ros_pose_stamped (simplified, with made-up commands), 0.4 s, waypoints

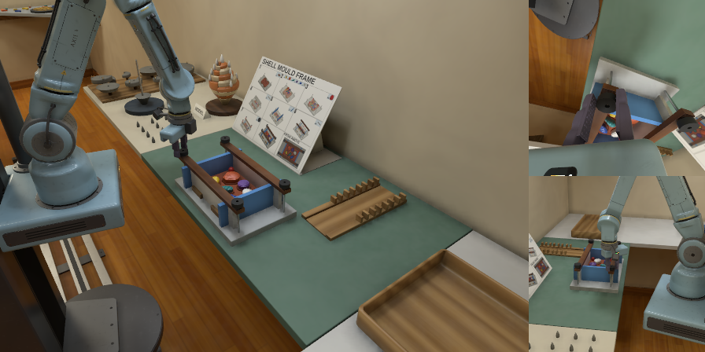R 381 41 118, -2 1 -100, 66 75 -1, 30. Base. Camera 265 -962 657, 29 78 -55, 94 -35 0
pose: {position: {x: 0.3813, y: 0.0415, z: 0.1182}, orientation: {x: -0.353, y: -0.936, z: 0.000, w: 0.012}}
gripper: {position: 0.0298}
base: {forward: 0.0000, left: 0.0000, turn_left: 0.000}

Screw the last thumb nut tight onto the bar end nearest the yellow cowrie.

pose: {position: {x: 0.3792, y: 0.0413, z: 0.1191}, orientation: {x: -0.331, y: -0.943, z: 0.000, w: 0.013}}
gripper: {position: 0.0000}
base: {forward: 0.0001, left: -0.0002, turn_left: 0.000}
